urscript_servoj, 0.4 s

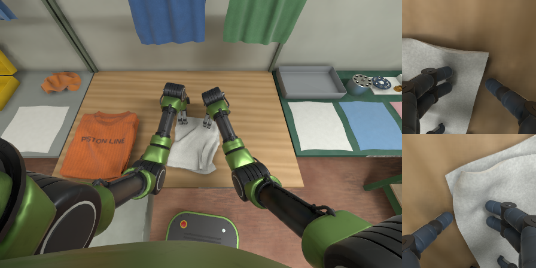R joints -27 28 71 -18 -71 -136, 621 39 821, -11 12 -99, -97 23 13, 43, tips 0 -30 145, 12 30 147, -12 30 146. L joints -4 20 84 -2 -71 -168, 625 171 821, -13 -10 -99, 98 10 -14, 43, tips 0 30 145, 12 -30 147, -12 -29 147. Torso joints 608. Base. Head 8 60. Camera 100 10 1597, 49 7 -87, 14 -99 0
servoj([-0.4653, 0.4890, 1.2366, -0.3113, -1.2410, -2.3803]) # right
rq_move(169) # right
set_thumb([0.000, -0.030, 0.145]) # right
set_index([0.012, 0.030, 0.147]) # right
set_middle([-0.012, 0.030, 0.146]) # right
servoj([-0.0721, 0.3451, 1.4607, -0.0329, -1.2451, -2.9296]) # left
rq_move(168) # left
set_thumb([0.000, 0.030, 0.145]) # left
set_index([0.012, -0.030, 0.147]) # left
set_middle([-0.012, -0.029, 0.147]) # left
set_torso([0.608])
set_base([0.000, 0.000, 0.0000])
set_head([0.1384, 1.0489])

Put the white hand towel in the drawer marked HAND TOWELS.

servoj([-0.4682, 0.4904, 1.2269, -0.3121, -1.2413, -2.3769]) # right
rq_move(191) # right
set_thumb([0.000, -0.022, 0.144]) # right
set_index([0.012, 0.023, 0.146]) # right
set_middle([-0.012, 0.024, 0.145]) # right
servoj([-0.0714, 0.3427, 1.4551, -0.0311, -1.2416, -2.9302]) # left
rq_move(190) # left
set_thumb([0.000, 0.023, 0.143]) # left
set_index([0.012, -0.024, 0.146]) # left
set_middle([-0.012, -0.023, 0.146]) # left
set_base([0.000, 0.000, -0.0003])
set_head([0.1399, 1.0489])
